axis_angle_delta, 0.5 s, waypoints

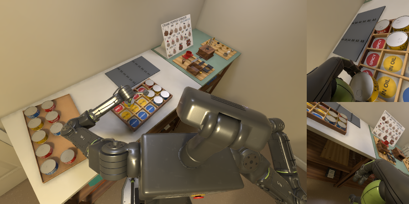R 277 -399 144, 7 5 -100, 92 38 8, 28, tips 15 25 124, 24 68 125, 6 69 125, -10 40 66, -22 39 59. L 470 195 103, -1 0 -100, -99 -10 1, 59, tips 15 -8 124, 24 -83 125, 6 -82 125, -10 -42 56, -21 -41 51. Base. Camera -90 165 851, 59 -14 -80, -7 -99 12

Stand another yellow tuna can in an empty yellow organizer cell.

right position: 0.0 0.0 0.0; rotation: 0.95 -0.27 0.16 0.1; gripper: 2.8; thumb: 0.0 0.0 0.0; index: 0.0 0.0 0.0; middle: 0.0 0.0 0.0; ring: 0.0 0.0 0.0; little: 0.0 0.0 0.0
left position: 5.6 -8.9 -1.1; rotation: -0.12 -0.20 0.97 1.6; gripper: 4.5; thumb: 0.1 -1.8 -0.2; index: -0.1 1.0 -0.1; middle: 0.0 0.8 -0.2; ring: 0.0 0.0 0.0; little: 0.0 0.0 0.0
base: 0.0 0.0 0.0
